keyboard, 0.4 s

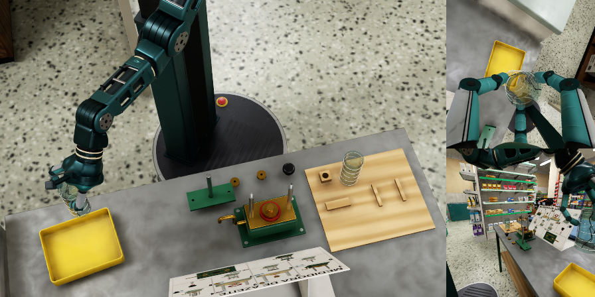R -416 1378 645, -45 89 -6, -17 -2 98, 51, tips 0 -33 152, 30 17 152, -30 17 152. Base. Camera 1668, -3 88 48, 100 4 0

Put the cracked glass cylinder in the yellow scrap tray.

> f24 x15
